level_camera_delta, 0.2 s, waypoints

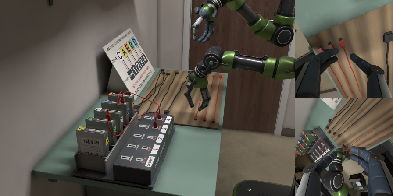R 221 366 1386, -33 93 -19, 71 37 60, 32, tips 0 -25 146, 12 24 147, -12 24 146. L 205 626 1248, 1 100 -6, -76 5 64, 28, tips 0 23 145, 12 -21 147, -12 -23 147. Base. Camera 690, -1 43 90, 100 2 0

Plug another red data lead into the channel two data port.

R500500500500500500501t500500500i500500500m500500500 L500500500500500500485t500494500i500513500m500507500 B500500500
